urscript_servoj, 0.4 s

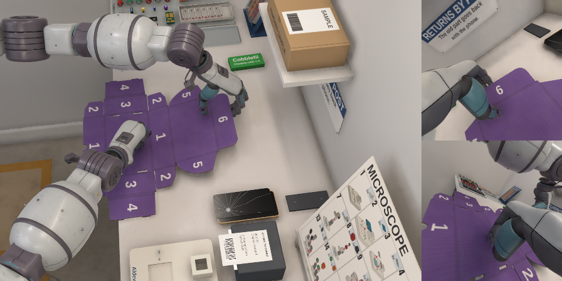R joints 112 40 -92 97 80 -24 1, 815 28 19, 18 32 -93, 51 78 36, 0, tips 30 54 100, 26 60 154, 8 55 93. L joints 111 10 -55 42 44 -74 25, 1053 89 67, -14 1 -99, -99 1 14, 62, tips 21 -17 153, 30 -99 154, 6 -99 154. Torso joints 326. Base. Camera 893 -789 1132, 9 59 -81, 99 -15 0
servoj([1.9582, 0.7019, -1.5997, 1.6938, 1.4031, -0.4132, 0.0188]) # right
rq_move(255) # right
set_thumb([0.030, 0.054, 0.100]) # right
set_index([0.026, 0.060, 0.154]) # right
set_middle([0.008, 0.055, 0.093]) # right
servoj([1.9313, 0.1713, -0.9560, 0.7271, 0.7701, -1.2947, 0.4302]) # left
rq_move(122) # left
set_thumb([0.021, -0.017, 0.153]) # left
set_index([0.030, -0.099, 0.154]) # left
set_middle([0.006, -0.099, 0.154]) # left
set_torso([0.326])
set_base([0.000, 0.000, 0.0000])

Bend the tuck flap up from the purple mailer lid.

servoj([1.9950, 0.6527, -1.5733, 1.5784, 1.5411, -0.4413, -0.0828]) # right
set_thumb([0.030, 0.055, 0.099]) # right
set_index([0.026, 0.057, 0.152]) # right
set_middle([0.008, 0.054, 0.094]) # right
servoj([1.9136, 0.1947, -0.9540, 0.7872, 0.7670, -1.3167, 0.4535]) # left
